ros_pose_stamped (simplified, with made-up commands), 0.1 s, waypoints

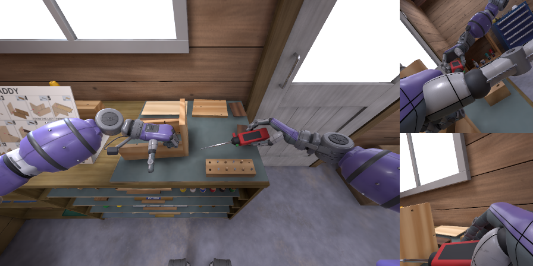R 474 -191 122, 3 82 -57, 88 25 41, 36, tips 16 20 124, 21 71 125, 4 71 125, -12 70 122. L 443 90 85, 3 -40 -91, -7 91 -41, 4, tips 123 -19 41, 20 -37 69, 5 -41 64, -10 -38 59. Base. Head 0 49. Camera 161 0 500, 66 0 -75, 0 -100 0
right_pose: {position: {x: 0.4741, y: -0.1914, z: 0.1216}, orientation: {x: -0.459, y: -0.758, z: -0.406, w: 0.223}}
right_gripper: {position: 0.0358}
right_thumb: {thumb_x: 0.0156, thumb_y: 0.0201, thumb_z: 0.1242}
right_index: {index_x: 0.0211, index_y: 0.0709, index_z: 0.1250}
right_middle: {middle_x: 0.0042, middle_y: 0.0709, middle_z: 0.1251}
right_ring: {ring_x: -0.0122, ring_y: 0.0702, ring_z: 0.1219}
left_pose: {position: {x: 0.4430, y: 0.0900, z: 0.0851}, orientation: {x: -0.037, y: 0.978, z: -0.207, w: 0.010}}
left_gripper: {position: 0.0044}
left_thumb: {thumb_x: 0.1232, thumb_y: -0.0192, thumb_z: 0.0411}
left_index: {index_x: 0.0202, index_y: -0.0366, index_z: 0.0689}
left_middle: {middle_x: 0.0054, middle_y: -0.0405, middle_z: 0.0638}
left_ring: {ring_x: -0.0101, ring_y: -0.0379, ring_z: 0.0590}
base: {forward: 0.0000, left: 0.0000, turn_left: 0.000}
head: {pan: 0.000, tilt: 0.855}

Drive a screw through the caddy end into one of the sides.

right_pose: {position: {x: 0.4784, y: -0.1867, z: 0.0986}, orientation: {x: -0.497, y: -0.713, z: -0.423, w: 0.257}}
right_gripper: {position: 0.0223}
right_thumb: {thumb_x: 0.0172, thumb_y: 0.0572, thumb_z: 0.1111}
right_index: {index_x: 0.0207, index_y: 0.0500, index_z: 0.1180}
right_middle: {middle_x: 0.0049, middle_y: 0.0598, middle_z: 0.1209}
right_ring: {ring_x: -0.0112, ring_y: 0.0643, ring_z: 0.1206}
left_pose: {position: {x: 0.4428, y: 0.0901, z: 0.0850}, orientation: {x: -0.037, y: 0.978, z: -0.207, w: 0.010}}
left_gripper: {position: 0.0047}
left_thumb: {thumb_x: 0.1238, thumb_y: -0.0193, thumb_z: 0.0413}
left_index: {index_x: 0.0200, index_y: -0.0390, index_z: 0.0668}
left_middle: {middle_x: 0.0055, middle_y: -0.0405, middle_z: 0.0637}
left_ring: {ring_x: -0.0101, ring_y: -0.0380, ring_z: 0.0591}
base: {forward: 0.0001, left: 0.0004, turn_left: 0.000}
head: {pan: -0.002, tilt: 0.852}
